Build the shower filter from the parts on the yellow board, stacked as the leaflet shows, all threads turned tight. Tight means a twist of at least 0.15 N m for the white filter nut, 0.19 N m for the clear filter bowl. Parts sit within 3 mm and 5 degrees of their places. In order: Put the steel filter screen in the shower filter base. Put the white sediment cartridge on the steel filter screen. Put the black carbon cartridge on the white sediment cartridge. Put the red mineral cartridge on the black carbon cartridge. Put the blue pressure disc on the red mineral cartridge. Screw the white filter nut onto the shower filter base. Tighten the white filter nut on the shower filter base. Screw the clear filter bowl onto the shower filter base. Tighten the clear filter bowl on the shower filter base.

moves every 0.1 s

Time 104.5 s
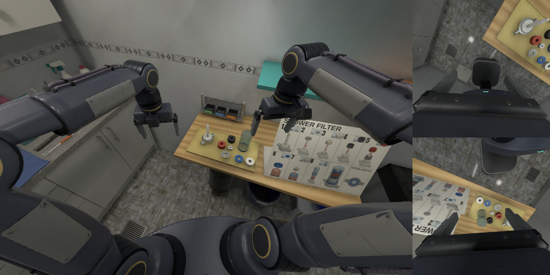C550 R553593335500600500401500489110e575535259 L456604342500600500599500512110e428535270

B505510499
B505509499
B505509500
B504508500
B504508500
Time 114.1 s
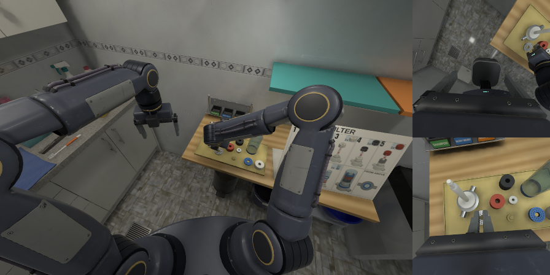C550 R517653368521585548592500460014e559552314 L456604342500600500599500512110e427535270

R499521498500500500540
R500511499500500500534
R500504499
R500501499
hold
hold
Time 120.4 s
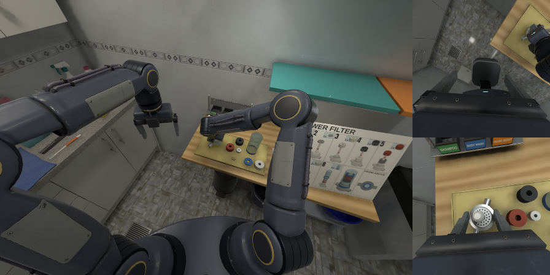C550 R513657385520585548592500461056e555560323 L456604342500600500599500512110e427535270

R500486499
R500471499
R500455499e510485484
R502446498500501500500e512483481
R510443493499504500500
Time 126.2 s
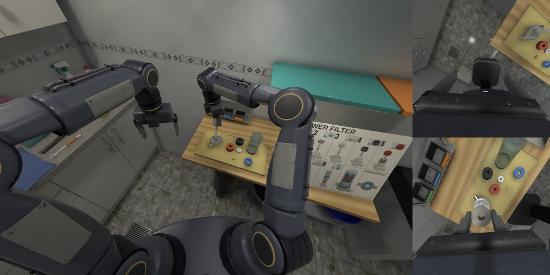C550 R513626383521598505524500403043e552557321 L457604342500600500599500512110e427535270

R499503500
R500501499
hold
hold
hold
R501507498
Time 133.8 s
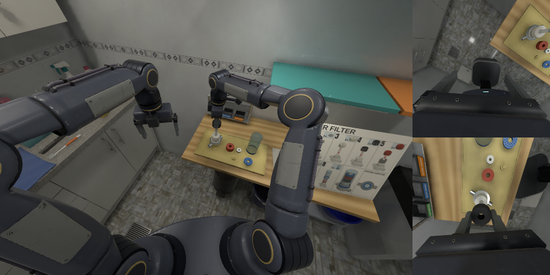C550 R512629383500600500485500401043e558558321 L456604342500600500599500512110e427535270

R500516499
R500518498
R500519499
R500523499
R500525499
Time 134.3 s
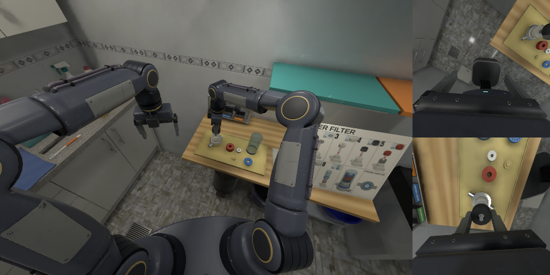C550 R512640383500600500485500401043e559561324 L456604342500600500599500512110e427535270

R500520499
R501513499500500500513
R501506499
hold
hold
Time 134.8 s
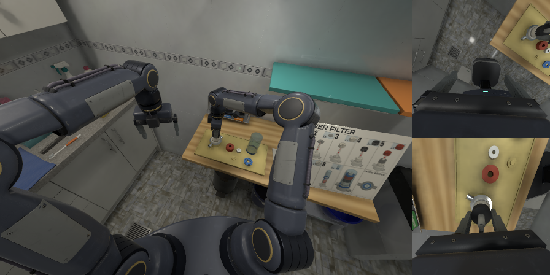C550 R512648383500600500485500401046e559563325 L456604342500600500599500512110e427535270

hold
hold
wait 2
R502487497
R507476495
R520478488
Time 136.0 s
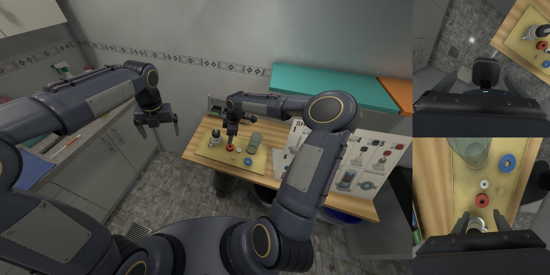C550 R530648373500600500485500401056e571556315 L456604342500600500599500512110e427535270

R506527496
R502516498
R500509498
R499504499
hold
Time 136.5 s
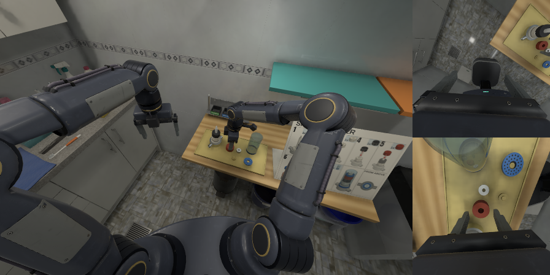C550 R532658372500600500485500401056e572559317 L456604342500600500599500512110e427535270

hold
R500499499
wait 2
R500508499
R501516499
R501517499
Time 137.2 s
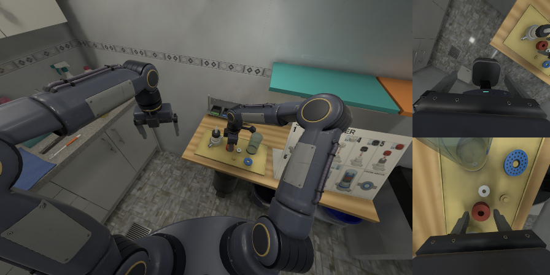C550 R532662372500600500485500401056e572560319 L456604342500600500599500512110e427535270

R501513500
R500507499
hold
R500499499
R500499499500500500460
R500499499500500500460
R500499499500500500460
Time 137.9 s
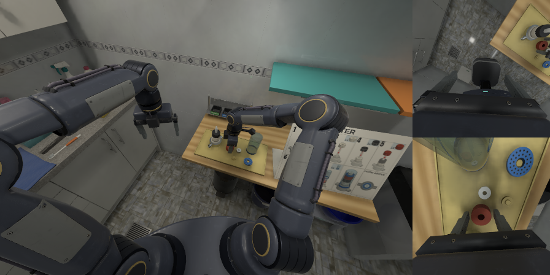C550 R532665372500600500485500401056e571562320 L456604342500600500599500512110e427535270

hold
hold
R499500499500500500460
R499497499500500500490e503503501
R499487499500500500490
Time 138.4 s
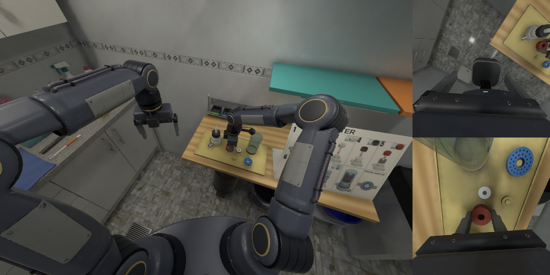C550 R532665372500600500485500401043e572562320 L456604342500600500599500512110e427535270

R501473499500500500490
R500459499
R499451500
R494449502
R488452506
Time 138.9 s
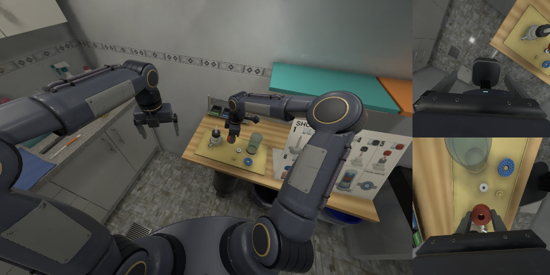C550 R531644372500600500485500401043e572554313 L456604342500600500599500512110e427535270

R478458511
R469465515
R465473518
R466480518
R475492512
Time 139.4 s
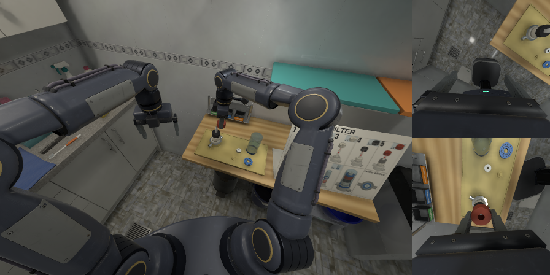C550 R516626381500600500486500401043e561556318 L456604342500600500599500512110e427535270

R487502506
R495504502
R498503500
R500501499
hold
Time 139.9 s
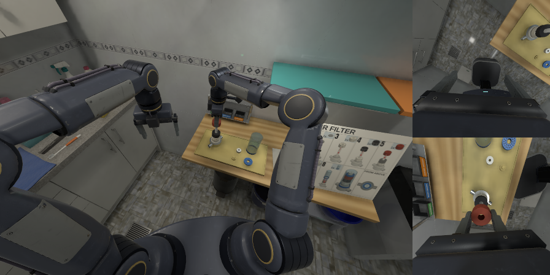C550 R512627383500600500485500401043e558557320 L456604342500600500599500512110e427535270

R501500499
hold
hold
hold
R500506499
R500513499
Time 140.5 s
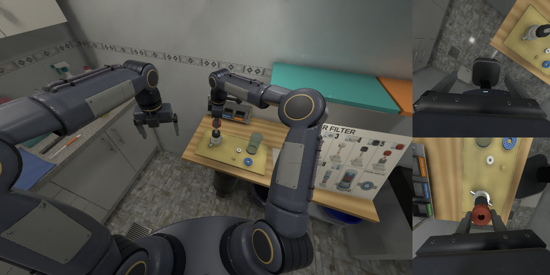C550 R512630383500600500485500401043e558558321 L456604342500600500599500512110e427535270

R501517499
R501516499
R500517498
R500518499
R500515499
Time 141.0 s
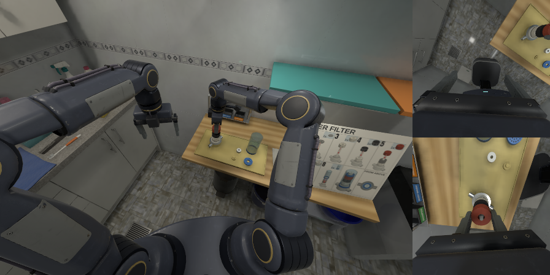C550 R513639383500600500486500401043e559560323 L456604342500600500599500512110e427535270

R500511499500500500513
R500506499
R500502499
hold
hold
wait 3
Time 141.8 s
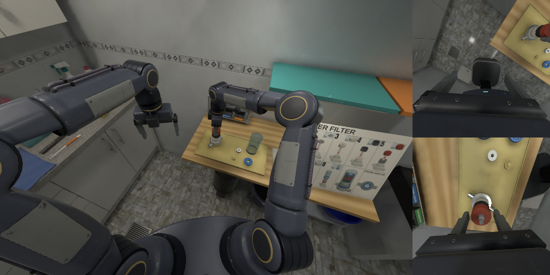C550 R513642383500600500485500401056e559561323 L456604342500600500599500512110e427535270

R500487499500497500500
R502475497500493500500
R508469492500489500500e511491490
R517472486500486500500
R526491479500485500500
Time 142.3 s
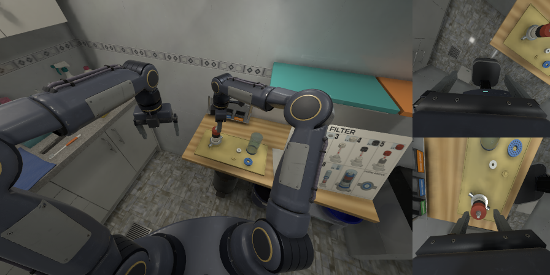C550 R516631380500600500501500400056e563557319 L457605342500600500599500512110e427535270

R532510473500486500500
R535520471500487500500
R535523471500488500500
R534524471500488500500
R533523472500489500500
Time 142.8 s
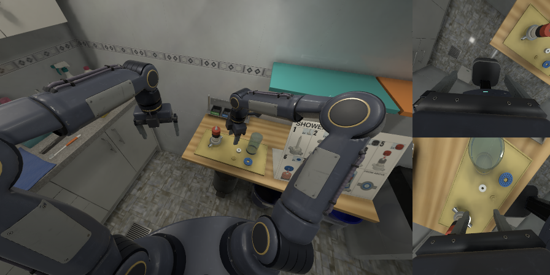C550 R532639367500600500523500403056e577552307 L456605342500600500599500512110e427535270

R534524471499489500500
R533523472499488500500
R530522474500489500500
R527521477500491500500
R518517485500493500500
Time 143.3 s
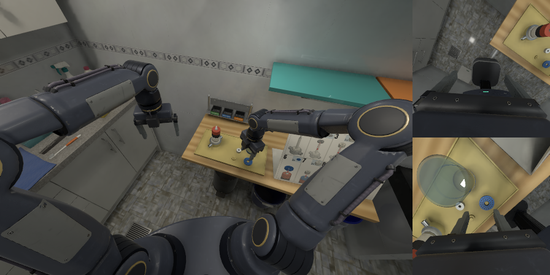C550 R551654351500600500544500410056e585550297 L456604342500600500599500512110e427535270

R509513492500495500500
R502507497
R500503499
R500501499
hold
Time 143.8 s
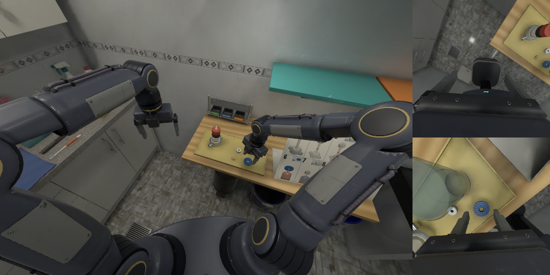C550 R553658350500600500548500412056e586551297 L456605342500600500599500512110e427535270

R500499499500499500500
R499499499
hold
hold
R500508499
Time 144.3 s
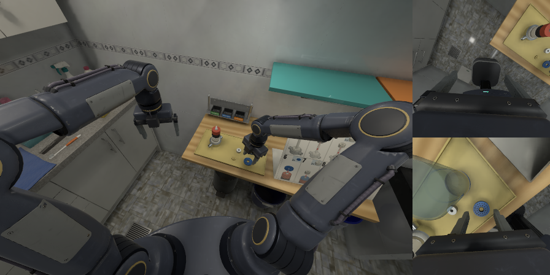C550 R553658350500600500549500413056e586551297 L456605342500600500599500512110e427535270

R500517499
R500519499
R500515499501500499500
R499508498
hold
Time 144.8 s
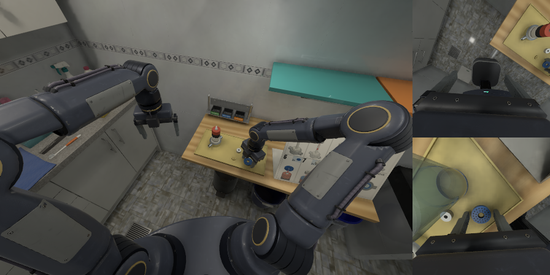C550 R553666349500600500549500413056e586554302 L456605342500600500599500512110e427535270

hold
R500499500500500500460
R500499500500500500460
R500499499500500500460
R500499499500500500460
R499500499500500500490
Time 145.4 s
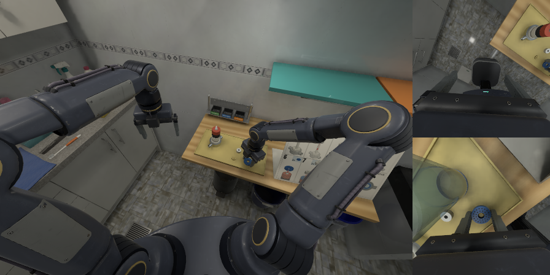C550 R553666349501600500549500413044e586554302 L456605342500600500599500512110e427535270

R499500499500500500490
R499497499500500500490
R497487500
R493476502
R483469508
R472468513
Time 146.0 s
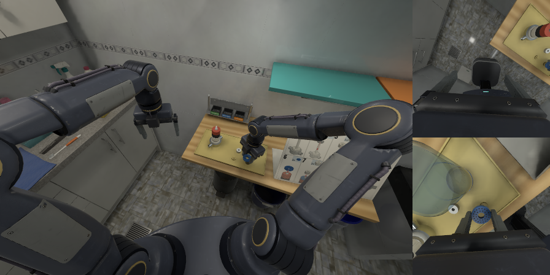C550 R550657351500600500549500413044e584551300 L456604342500600500599500512110e427535270

R466470516e490501510
R463471518
R463473518
R461473518
R461473518
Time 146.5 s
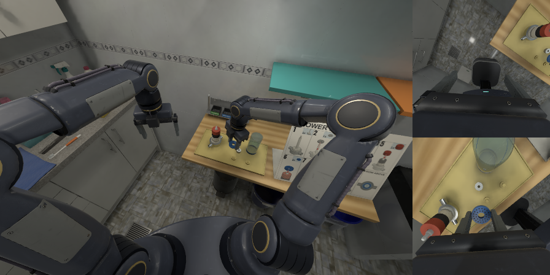C550 R532643360501600500549500413044e577552307 L456604342500600500599500512110e427535270

R462473519
R463474520
R466476523
R477485529
R488494532
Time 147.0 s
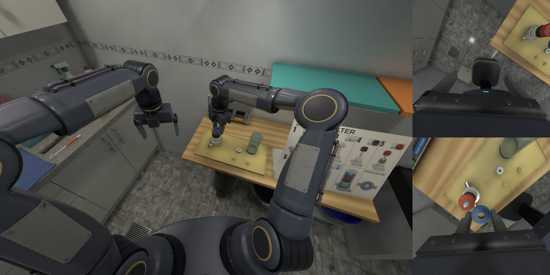C550 R513629374501600500549499413044e565556318 L457604342500600500599500512110e427535270

R497500526
R502501516
R503501507
R502501502
R501500501
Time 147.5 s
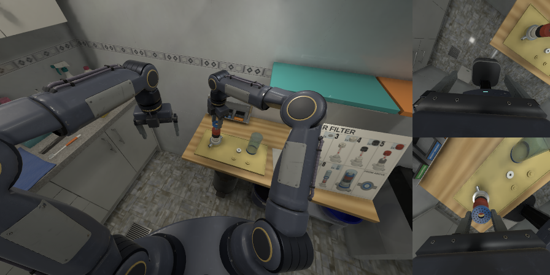C550 R512630383500600500549500413044e561561322 L456604342500600500599500512110e427535270

hold
hold
hold
R500505499
R500511499
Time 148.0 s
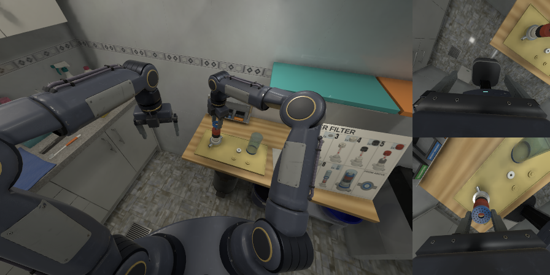C550 R512632383501600500549500413044e561561323 L456604342500600500599500512110e427535270

R500514499
R500513499
R500511499
R500510499500500500512
R500506498
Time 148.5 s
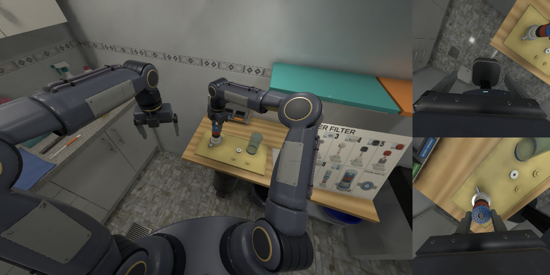C550 R512638383501600500549499413044e561563324 L456604342500600500599500512110e427535270

R500502499
hold
hold
hold
R500486499 L508508505505506500460
R503474497500500500482 L518518512511513500460
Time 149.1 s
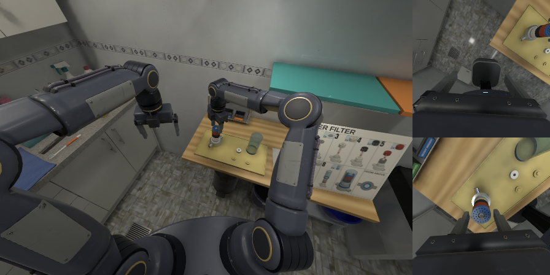C550 R512637383501600500549499413056e561563324 L458606343500600502600500509110e427535270

R515473491 L528528519517521500460
R530484485e524488481 L536534525522526498500
R540507480 L541537528524529495460
R542528478500500500500 L543536527524529493464
R542538478 L544538527523529490500
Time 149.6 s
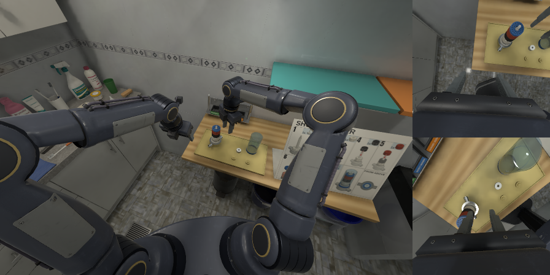C550 R525633377501600500549500413038e573556315 L474622355512594533595499467070e429536275

R541539479 L545539526521529488500
R534537483 L541541524517524489500
R525535487 L536544522514519490500
R514528492 L529545520509513492500
R504518496 L521541517504506495500
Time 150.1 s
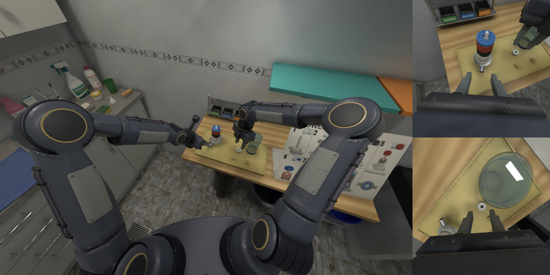C550 R544655367500600500549500413038e582558310 L497647369547575547570500429044e429550300

R501509498 L514530511502502498500
R500503498 L507519505
L503510502
R499499499 L501504501
hold
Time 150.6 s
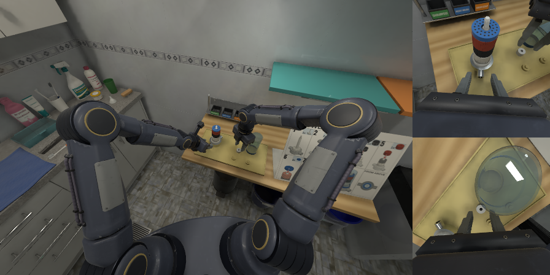C550 R544658367500600500549500413038e582559311 L502657373549573547569500428044e435557308

hold
L499500499
hold
hold
L500499499
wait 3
L499498498
hold
hold
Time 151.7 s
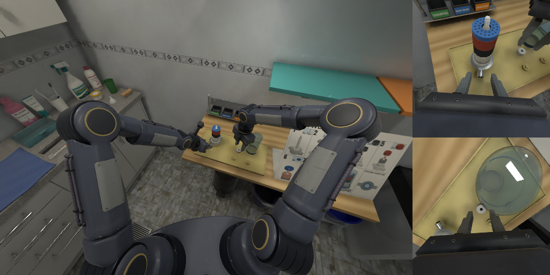C550 R544658367501600500549500413038e582559311 L502657373549573547569500428044e435556308

hold
R500510499 L503508502
R500519499500500501500 L506516504
R500522499 L506519505
R500517499500500500462 L504514504500500500460
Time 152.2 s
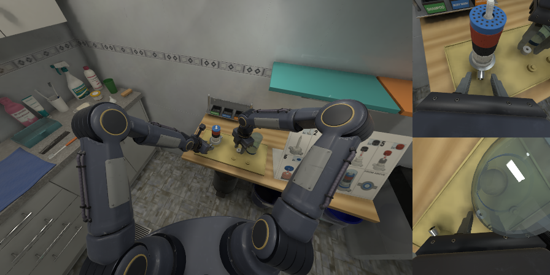C550 R544664367500600500549500413038e582562314 L504663374549573547569500428044e438560312

R499509499 L502507501500500500460
L501502500500500500460
L500499499501500500462
hold
L500499499500500500500
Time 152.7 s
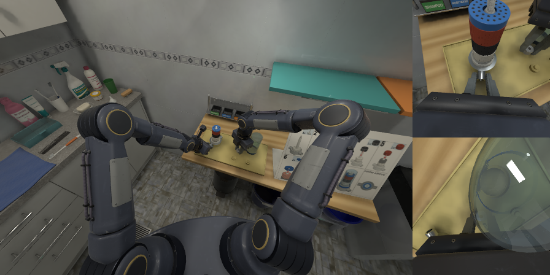C550 R544667367500600500549500413023e582563315 L504665375549573547569500428021e440561313

R499497499
R497486499500498500500
R493473500500493500500
R482463502501482500500e498493495
R470460503500471500500
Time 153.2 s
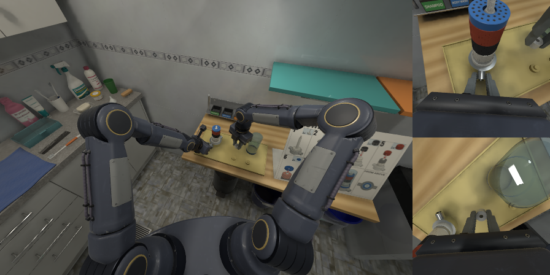C550 R539655368500600501565501424023e581560313 L504665375549573547569500428021e439561313

R464461504500465500500
R461462504500462500500
R461463504500462500500
R462465504500462500500
R465467507500462500500
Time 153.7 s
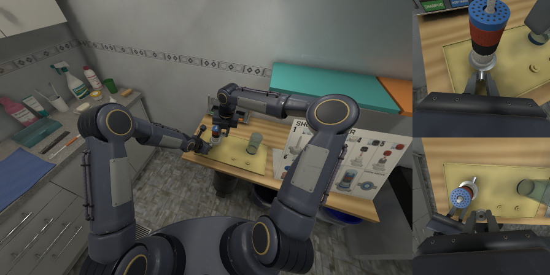C550 R520637371500600500597500477023e574560317 L504665375549573547569500428021e439561313

R470471511500463500500
R481482517500465500500
R491491522501468500500
R499499519501478500500
R502502514500486500500
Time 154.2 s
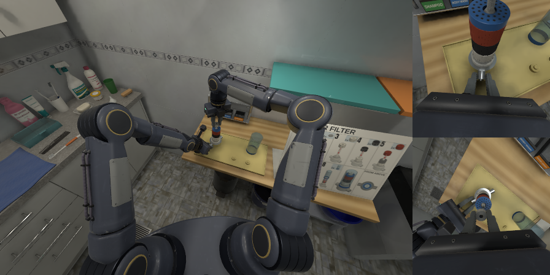C550 R512629381500600500592500538023e567565324 L505665375549573547569500428021e439561313

R502502508500493500500
R501501503501497500500
R501500501
hold
R500499499500500500500
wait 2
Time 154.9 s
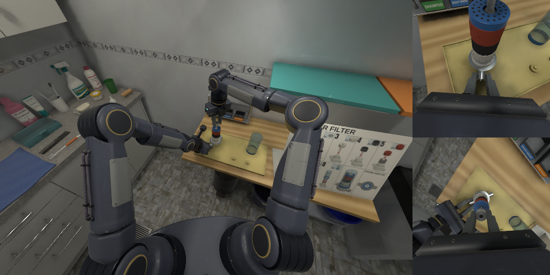C550 R512629383500600500590500543023e566567326 L505665375549573547569500428021e439561313

R500505499
R501511499
R501514499
R500511499
R499506499e502507504
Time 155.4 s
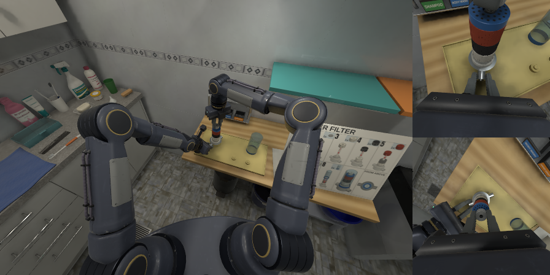C550 R512634383500600500590500543023e567568326 L505665375549573547569500428021e439561313

Re501505503
R500500499
hold
R500499499500503500500
R500499499500522500500
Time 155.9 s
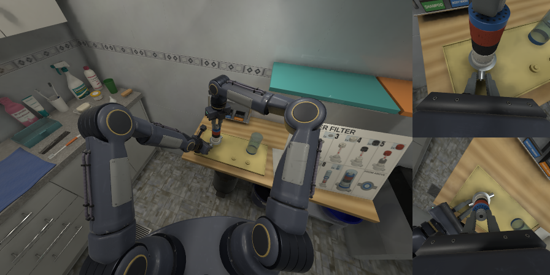C550 R512635383500600500591500541023e567569327 L505665375549573547569500428021e440561313

R500499499500543500500
R500499499500553500500
R500499499500554500500
R500499499500555500500
R500499499500554500500e494495498
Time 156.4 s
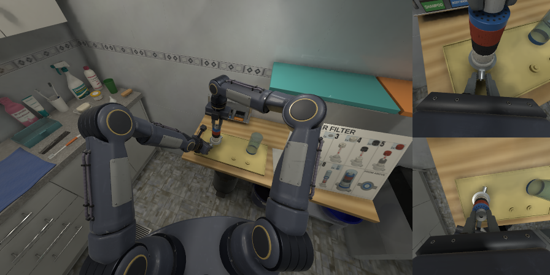C550 R512635383500600500587500451023e564564324 L505665375549573547569500428021e440561313

R500499499500554500500
R500499499500554500500
R500499499500554500500
R500499499500554500500
R500499499500555500500
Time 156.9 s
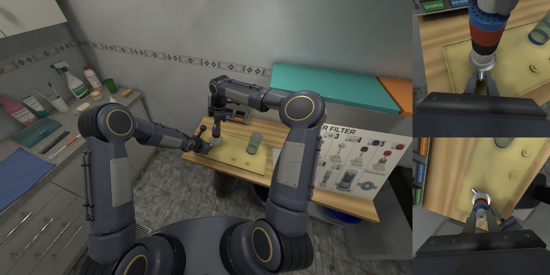C550 R512635383500600500504500400023e560560322 L505665375549573547569500428021e440561313

R500499499500554500500
R500499499500554500500e492496498
R500499499500555500500
R500499499500554500500
R500499499500555500500
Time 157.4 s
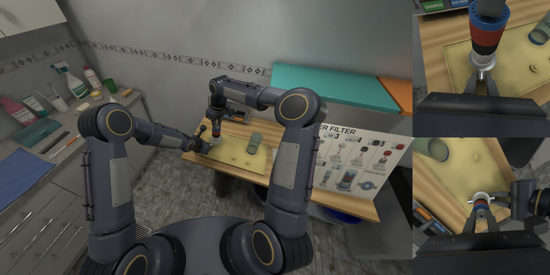C550 R512635383500600500417500445023e555556320 L505665375549573547569500428021e440561313

R500499499500554500500
R500499499500555500500
R500499499500555500500
R500499499500555500500
R500499499500555500500e491497498
